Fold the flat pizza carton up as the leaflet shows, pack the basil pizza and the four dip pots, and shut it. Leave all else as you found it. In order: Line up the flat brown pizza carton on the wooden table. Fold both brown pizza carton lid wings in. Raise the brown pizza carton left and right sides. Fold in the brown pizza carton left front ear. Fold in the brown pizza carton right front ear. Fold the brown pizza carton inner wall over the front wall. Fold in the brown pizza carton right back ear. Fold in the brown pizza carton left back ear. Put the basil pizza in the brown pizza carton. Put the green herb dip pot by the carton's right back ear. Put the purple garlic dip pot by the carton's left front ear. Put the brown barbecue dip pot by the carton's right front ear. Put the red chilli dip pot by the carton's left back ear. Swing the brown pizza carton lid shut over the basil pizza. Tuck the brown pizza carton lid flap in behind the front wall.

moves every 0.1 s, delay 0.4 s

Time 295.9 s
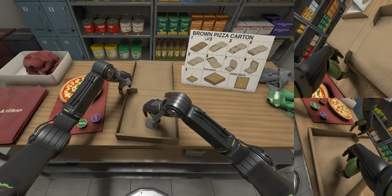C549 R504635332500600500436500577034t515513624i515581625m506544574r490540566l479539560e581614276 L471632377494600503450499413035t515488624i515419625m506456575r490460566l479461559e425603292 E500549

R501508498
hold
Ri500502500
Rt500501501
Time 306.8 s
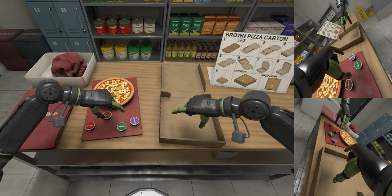C549 R540613322482597517411477540072t515488623i515605624m506544574r490540566l479539560e623590253 L464614328521597514406524477046t519493625i522406626m507456574r490459566l479461560e391601264 E500549

Li500503500
Li500503499
hold
Li500502499
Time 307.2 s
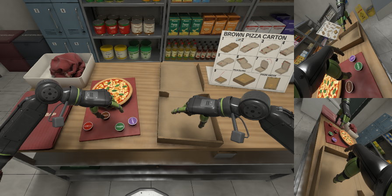C549 R538614322482597517411476540072t515488623i515605624m506544574r490540566l479539560e620590254 L462614328521597514406524477044t519493625i522411626m507456574r490459566l479461560e388601263 E500549

hold
hold
hold
hold
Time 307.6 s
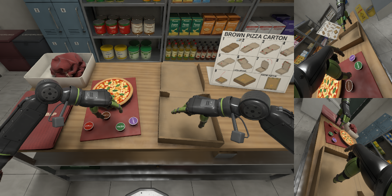C549 R538614322482597517411476540072t515488623i515605624m506544574r490540566l479539560e620590254 L462614328521597514406524477042t519493625i522415625m507456574r490459566l479461560e388601263 E500549

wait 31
R483500508500501500500 L492501513498493501500
R467502517499502500500 L483502527495485503500
R459502521499503500500 L479503533494482503500
R460502521499503501500 L479503533494482503500
R461502519499503501500 L481503532495482504500
R461502519499503501500 L481502531495482504500
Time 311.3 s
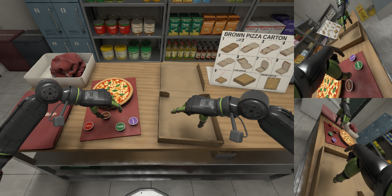C549 R534614325482597517412476541072t515488623i515605624m506544574r490540566l479539560e614596261 L460614332519597513407522470042t519493625i522416625m507456574r490459566l479461560e388600266 E500549

R461501519500503500500 L481502531495483504500
R460502520500503500500 L481502532495482504500
R461502520499504501500 L481502532495482503500
R462502520499504501500 L480503533494482503500
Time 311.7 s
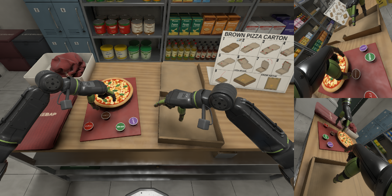C549 R517615333482597515414477545072t515488623i515605624m506544574r490540566l479539560e600603274 L451616346511599508418513445042t519493625i522416625m507456574r490459566l479461560e391598271 E500549

R462502519500503501500 L481503532494483504500
R462502520500503501500 L481502532495483504500
R462502520500503501500 L481502532495482504500
R461501520500503501500 L482502532495482504500
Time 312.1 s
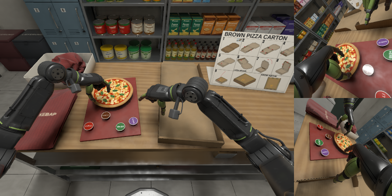C549 R500617342482597515416477550072t515488623i515605624m506544574r490540566l479539560e584605285 L443618360505600501435504424042t519493625i522416625m507456574r490459566l479461560e395595279 E500549

R461502520500503501500 L482502533495482504500
R462502520499503501500 L481503533495482504500
R463502520499503501500 L481503533495482504500
R465501518500503501500 L483502530495484504500
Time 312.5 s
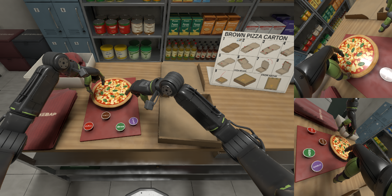C549 R483618351482597514419477554072t515488623i515605624m506544574r490540566l479539560e567604292 L434619374500600493457494410042t519493625i522416625m507456574r490459566l479461560e402590289 E500549

R478500511 L490500518497490503500
hold
hold
R502499498 L501498498501500501500
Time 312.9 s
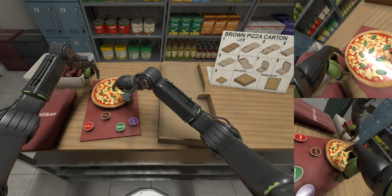C549 R467620360482598513421478557072t515488623i515605624m506544574r490540566l479539560e551599297 L425621388499599484482484403042t519493625i522416625m507456574r490459566l479461560e413581300 E500549

hold
hold
R501499500 L502499499
R502499500
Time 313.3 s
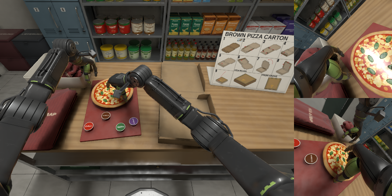C549 R463620362482597513422478558072t515488623i515605623m506544574r490540566l479539560e549599297 L423621391498598482488482402042t519493625i522416625m507456574r490459566l479461560e414579302 E500549

hold
hold
hold
hold
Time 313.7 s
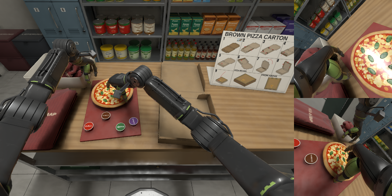C549 R463620362482597513422477558072t515488623i515605623m506544574r490540566l479539560e549599297 L423621392497598482489482402042t519493625i522416625m507456574r490459566l479461560e414579302 E500549

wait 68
R501507499500501500500 L502507498
R501516499 L502516498
R500519499 L502518498
R500515499 L501514498
R501513499 L502513497
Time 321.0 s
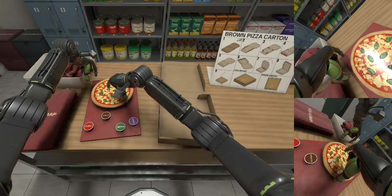C549 R463620362482597514422477558072t515488623i515605623m506544574r490540566l479539560e549599297 L423622392497598483489482402042t519493625i522416625m507456574r490459566l479461560e414580301 E500549

R501511499e501499501 L502511497
R499506501e501494505 L504505497
R497500504e498491507 L505501495
R496499504e496491507 L506499493t499499500
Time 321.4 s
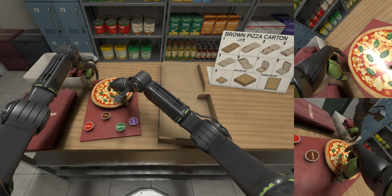C549 R463628362482597513422478559072t515488623i515605623m506544574r490540566l479539560e548602295 L424629391497598482489482402042t519493625i522416625m507456574r490459566l479461560e415583301 E500549

R496498504e496491506 L506499493t498499500
R497498504e496491506 L506499494t496498499
R497498504e496491506 L506499494t495498499i499501500
hold
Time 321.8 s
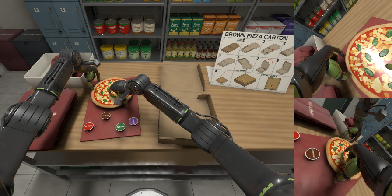C549 R461630364482597514422477559072t515488623i515605623m506544574r490540566l479539560e548599297 L425632390497598483488482402041t518493625i522416625m507456574r490459566l479461560e415585299 E500549

Rt499504501 Lt497501500i501505501
Rt499505502 Li503508501
Rt499506502 Lt504502501i504509501
Rt499507502 Lt506501501i504511500
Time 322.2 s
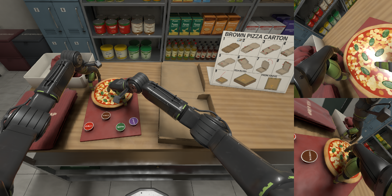C549 R460630366482598513422478559076t516484622i515605623m506544574r490540566l479539560e548596299 L427632388497598483489483402041t513490624i520413625m507456574r490459566l479461560e414586298 E500549

R500493500t499509503e500494504 L503494498i503511500
R500487500t499510503e503488508 L504488497t503500500i502509499
R500481500t499512504e503487508 L504483498t502500500i501507499
R500480499t499514504e501490506 L504481498t499499500i500504499
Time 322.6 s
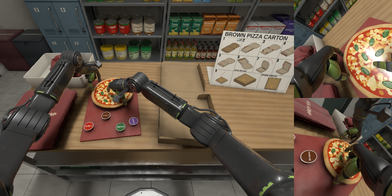C549 R460630366482598513422478559077t515482621i515605623m506544574r490540566l479539560e548596299 L426632388497599483489483402041t515492624i522415626m507456574r490459566l479461560e414586298 E500549

R499480499t499515504 L505480498t497498499i499503499
R499481499t498516504 L504481498t495498499
R499486499 L504486498t495499499i499505500
Rt498512503 Li501507500
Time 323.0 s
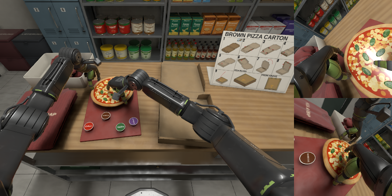C549 R460625365482598513422478559077t516482621i515605623m506544574r490540566l479539560e550592302 L426627388497598482490482402041t518492625i522416625m507456574r490459566l479461560e413584298 E500549

Rt498510502 Lt497501500i502509501
R500496500t498508501 Lt498502501i504509501
Rt498507501 Li504510501
Rt497505501 Li504511500
